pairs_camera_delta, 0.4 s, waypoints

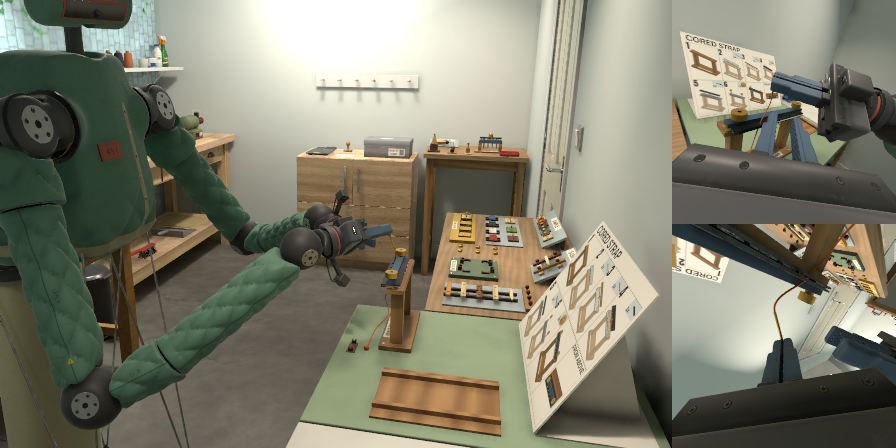R 109 14 1309, 87 -18 46, -38 35 86, 2. L 69 44 1353, 53 24 -81, -85 14 -51, 20. Base. Camera 597, 1 -96 -27

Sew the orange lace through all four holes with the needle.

R: position x=-20 y=-19 z=-3 rotation rx=-35.9 ry=+10.3 rz=-23.5 grip=-2 | L: position x=-11 y=-21 z=-8 rotation rx=-0.1 ry=+0.1 rz=-0.1 | base forward=+0 left=+0 turn_left=+0.0
